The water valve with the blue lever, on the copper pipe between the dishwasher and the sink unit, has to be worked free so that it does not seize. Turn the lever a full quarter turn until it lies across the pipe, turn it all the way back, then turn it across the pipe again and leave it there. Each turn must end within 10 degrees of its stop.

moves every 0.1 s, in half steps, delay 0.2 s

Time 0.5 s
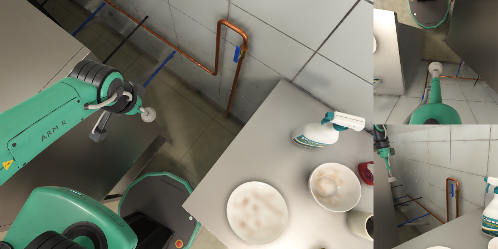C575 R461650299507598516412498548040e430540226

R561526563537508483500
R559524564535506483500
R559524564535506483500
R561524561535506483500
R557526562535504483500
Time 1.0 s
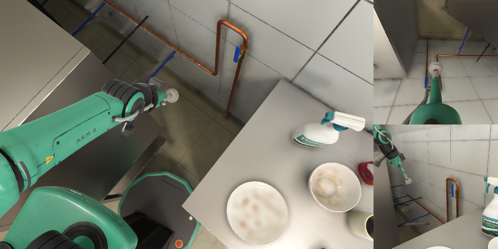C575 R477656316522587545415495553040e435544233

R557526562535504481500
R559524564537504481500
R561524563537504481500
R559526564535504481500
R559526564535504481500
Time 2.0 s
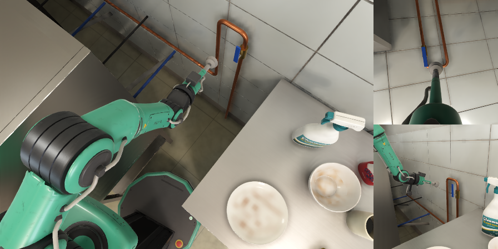C575 R509670350548534581416491554040e455578261

R531512532519502488500
R517506517511502493500
R506500506
hold
hold
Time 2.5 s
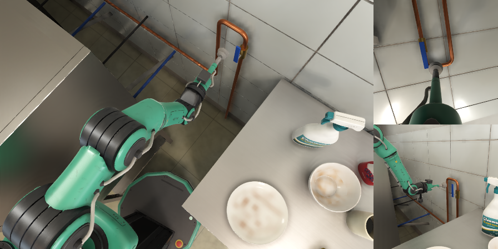C575 R516674358552517584416491554040e459593267

hold
hold
hold
R502498498
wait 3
R520504529
R539508557
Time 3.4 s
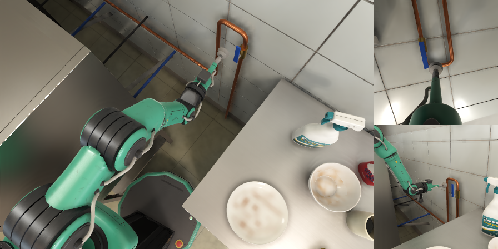C575 R516674358552517584416491554040e459593267

R541512563
R536510549
R536504525500502500500
R538500501500504500500
R535500485500506500500
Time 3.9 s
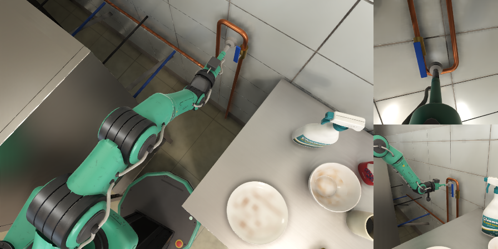C575 R526676371552517583417491554040e462604270

R534500479500506500500
R540498473500506500500
R557502461502510502500
R576512444502512502500
R589526429500512502500
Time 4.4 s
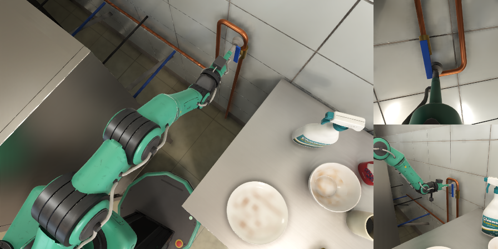C575 R531677370556517581419492558040e464606270

R587550427498510504500
R575568438497508508500
R560580447495506508500
R548588450491504511500
R532596451491502511500
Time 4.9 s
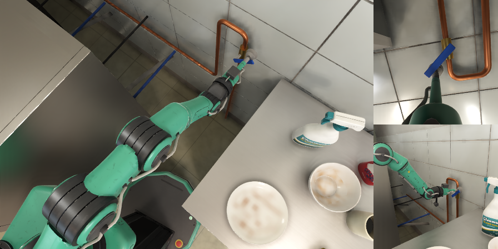C575 R545684361563519575425491565040e470613267

R518598452491500511500
R507600455491498511500
R495600460491496511500
R487602463489494509500
R481596465489494509500
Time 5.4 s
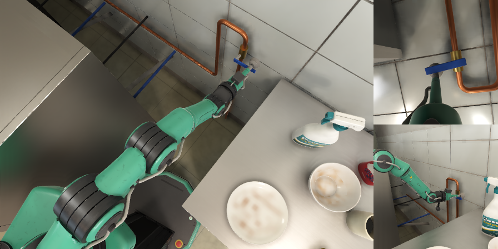C575 R549693358564526572427491568040e471618266

R486562471
R494526476
R503504482
R511490485502500500500
R522486476502502498500
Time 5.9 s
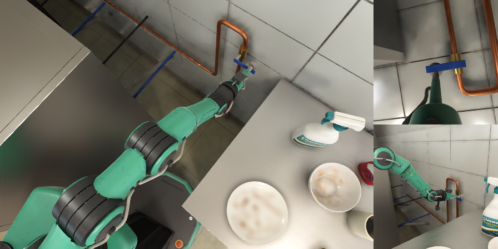C575 R548694357561534572426491567040e471613266

R534490467502504498500
R532510467502506498500
R520536476
R502552494
R485552509502498500500
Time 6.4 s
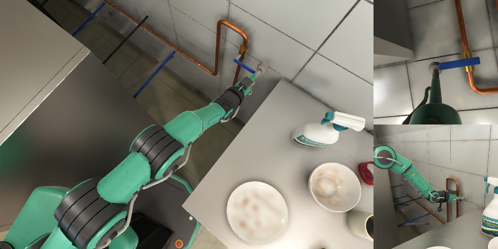C575 R555696351564533570429491570040e474615263

R471530514502496500500
R469504514500494500500
R479492510
hold
hold
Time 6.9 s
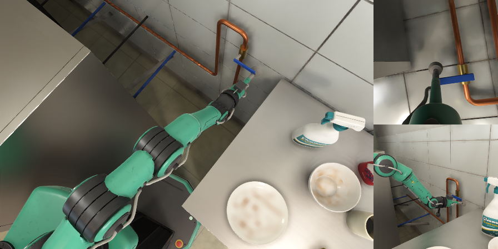C575 R549702354562532572427491567040e472621265

R500500498
R500496498
R500484500
R502470502
R503460508
R505442518
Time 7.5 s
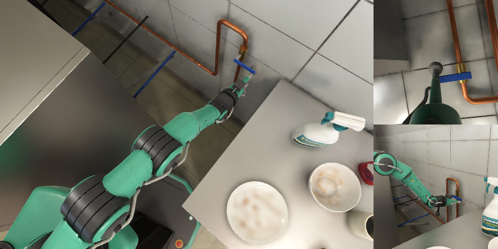C575 R549702354561534571427491567040e472619265

R508420527504498498500
R507396538508496495500
R496370546513496489500
R476364556515494485500
R456382560515492485500
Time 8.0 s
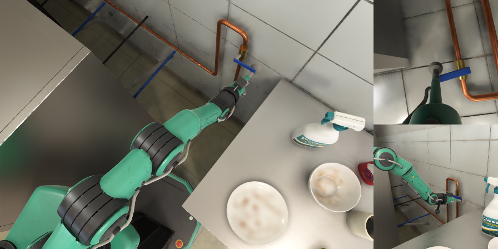C575 R549695355560533573426489566040e472613265

R443400561513490487500
R436420559511490487500
R434438555509492489500
R436454553505492492500
R436464549502492496500
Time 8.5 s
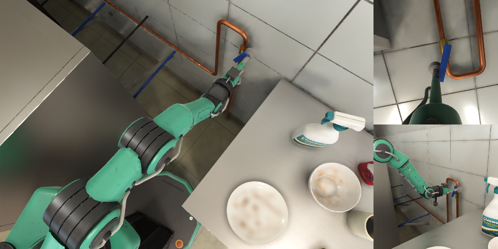C575 R540681363557519580420489559040e468607267

R439476545500494496500
R447482540
R466484525500500496500
R489484507500504496500
R500484498500508496500
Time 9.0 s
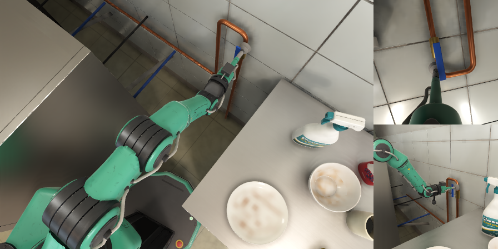C575 R536679365554518582418489556040e466607268

R507480491500510498500
R509462489
R504446494
R490456503500500500500
R473476516498496502500
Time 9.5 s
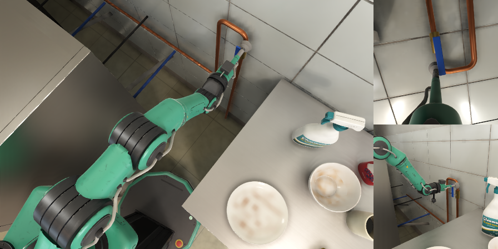C575 R537672365558517580420491560040e466602267

R462496529500492502500
R456516533500492500500
R469536520
R487538507
R496524498
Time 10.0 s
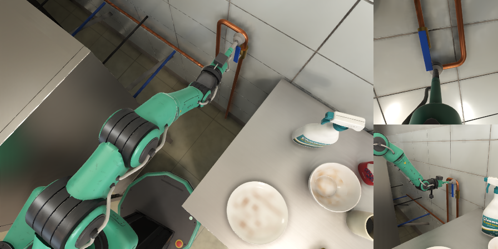C575 R529673371554518582418491556040e463603269

R500506496
hold
hold
hold
hold
R515498489500502500500
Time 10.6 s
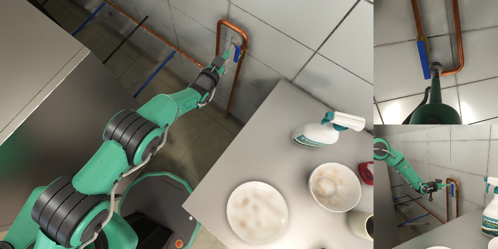C575 R528677371554517583417491556040e463605270

R530498478500504500500
R542498471500506500500
R557500459502510500500
R576510444502512502500
R589526431502512504500
R587548429498510506500
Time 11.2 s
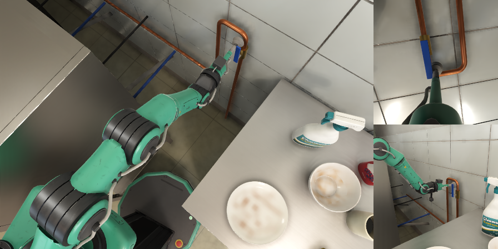C575 R534677368558517580420492560040e465606269

R575566438496508506500
R562580447495506508500
R548590450491504511500
R532594451489502511500
R518596452491500511500
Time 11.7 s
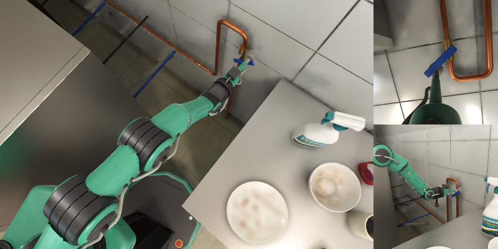C575 R546685360563520575425491566040e470615266

R507600455491498511500
R495602460489496511500
R487604463489496511500
R483596465491494509500
R490562469
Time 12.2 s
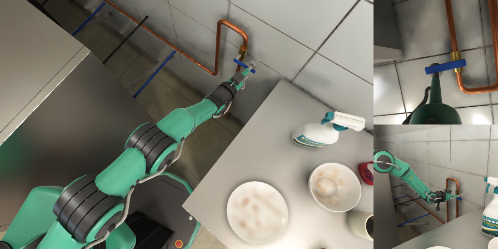C575 R548694358564527572427491568040e471619266

R494526474492496507500
R503506482
R507488487
R501468484
R489452485
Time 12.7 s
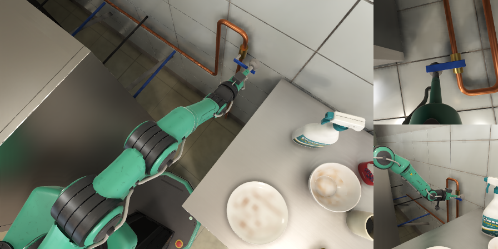C575 R548693357561534572426491567040e471613265

R487464489
hold
R500500498500500500500
hold
R499496492
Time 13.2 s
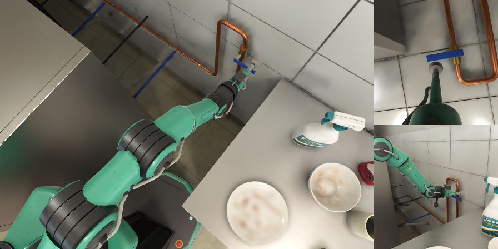C575 R546687355561533572426491566040e470606264

R484482471
R464466449
R447456434
R442458428
R447464436
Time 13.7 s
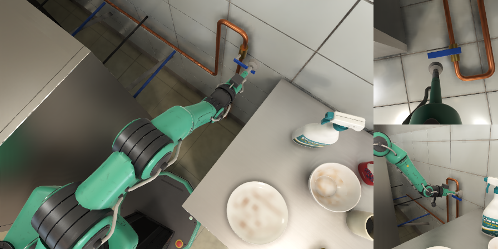C575 R541682348561532572426491566040e468594261

R460472449
R478484472
R493496489
hold
hold
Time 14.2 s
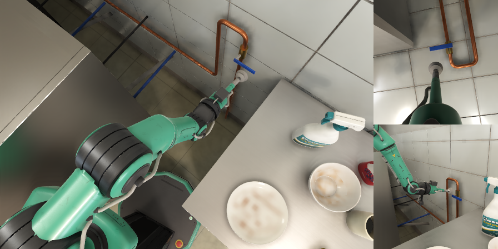C575 R531675335561532572426491566040e464583257

hold
hold
hold
hold
hold
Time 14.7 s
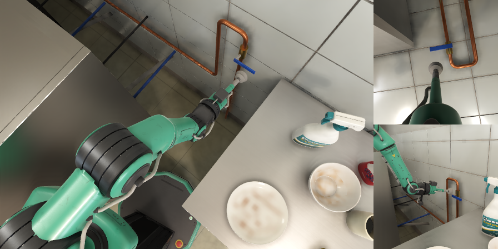C575 R531676336561532572426491566040e464584257

R500498498
hold
hold
hold
hold
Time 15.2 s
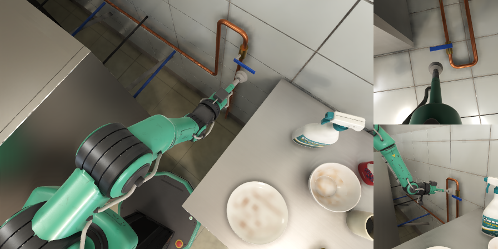C575 R531676336561532572426491566040e464584257

done
